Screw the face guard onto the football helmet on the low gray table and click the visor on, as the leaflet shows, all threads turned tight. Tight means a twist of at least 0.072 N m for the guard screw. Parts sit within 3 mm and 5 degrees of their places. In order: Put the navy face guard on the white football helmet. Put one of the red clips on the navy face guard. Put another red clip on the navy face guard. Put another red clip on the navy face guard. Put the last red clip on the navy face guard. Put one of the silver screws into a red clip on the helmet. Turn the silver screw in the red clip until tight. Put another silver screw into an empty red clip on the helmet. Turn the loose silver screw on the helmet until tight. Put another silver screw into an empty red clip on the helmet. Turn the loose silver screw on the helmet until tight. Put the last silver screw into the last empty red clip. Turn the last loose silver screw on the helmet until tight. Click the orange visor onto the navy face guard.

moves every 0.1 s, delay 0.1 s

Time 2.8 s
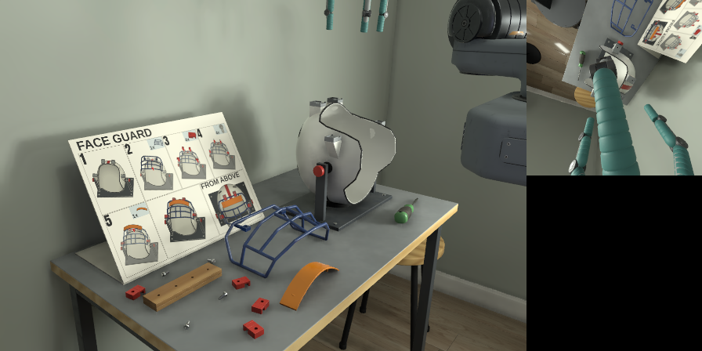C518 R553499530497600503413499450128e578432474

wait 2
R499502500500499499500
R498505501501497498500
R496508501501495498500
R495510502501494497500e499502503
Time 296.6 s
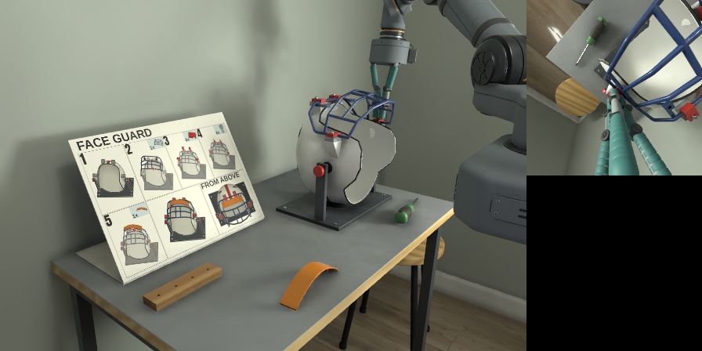C518 R578554558492599491437489423007e594475507

hold
hold
R500500500499509499500
R500500500498519499500
R500500500498523498500
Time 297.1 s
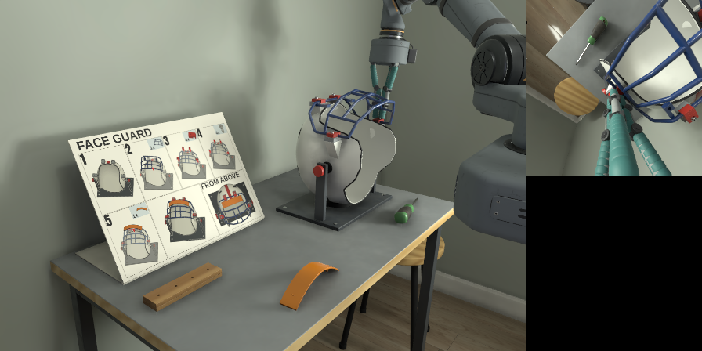C518 R578554558492599491427488432008e594475508

R500500500498521498500
R500500500499516498500
R500500500501493501500
hold
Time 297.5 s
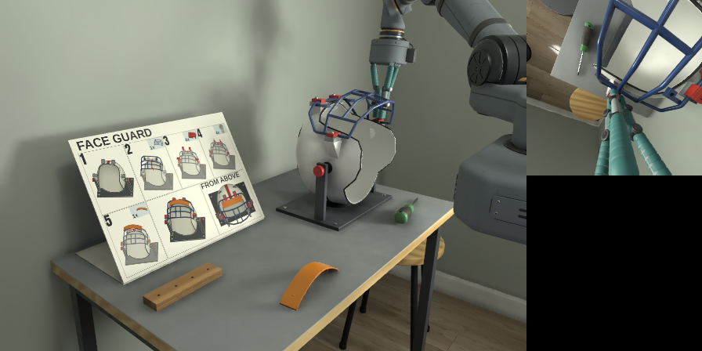C518 R578554558493599492415489448008e593475507

hold
hold
hold
R500500500500500500510
R500500500500500500506
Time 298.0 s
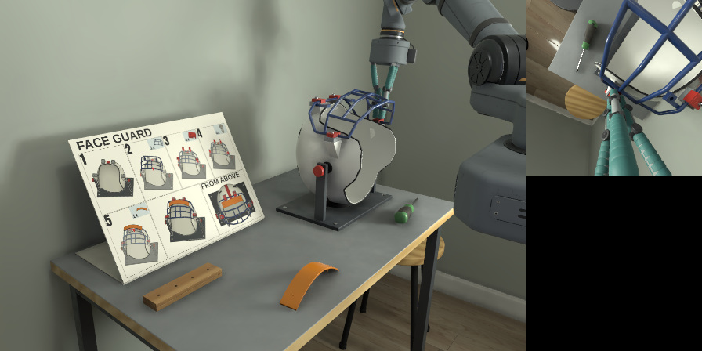C518 R578554558492599492421489440008e593475507

hold
hold
R501499501498499501500
R501496501495499503500
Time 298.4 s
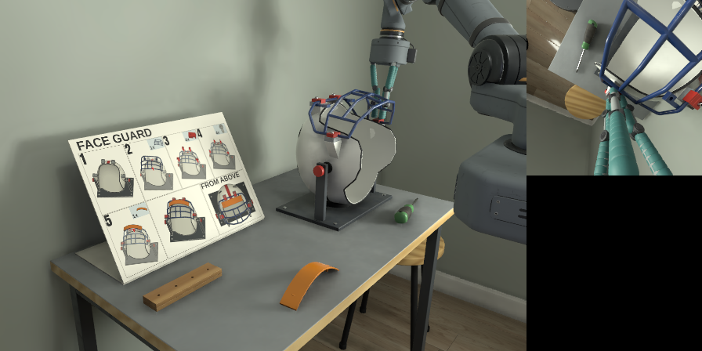C518 R578554558492599491421488440014e594476508

R501495501495500504500
R501496501
R501492500
R500484500502499500500
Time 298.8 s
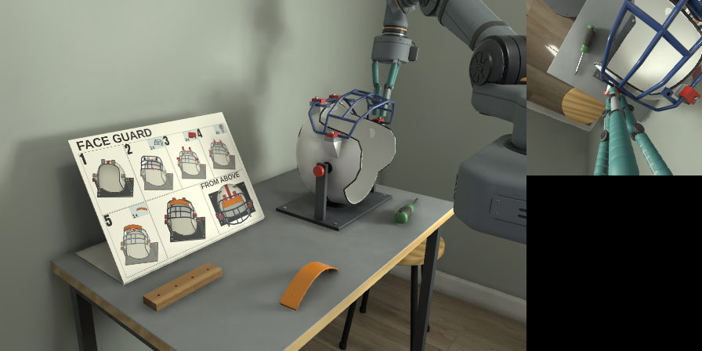C518 R579552559488598486422482440014e595481511

R501472500507497500500
R501459498513494499500
R498451493519492499540e505441450
R495452486522491498540e509441436
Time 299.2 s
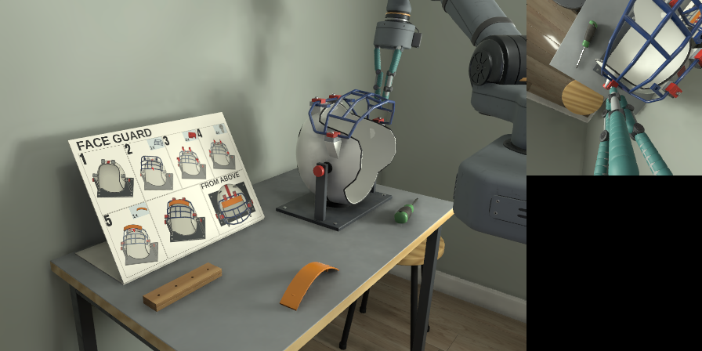C518 R579538559489599500426492433014e596462497

R494456478522491498540e510450429
R490459467519489498540
R485463457514487497540
R481471449507486497537
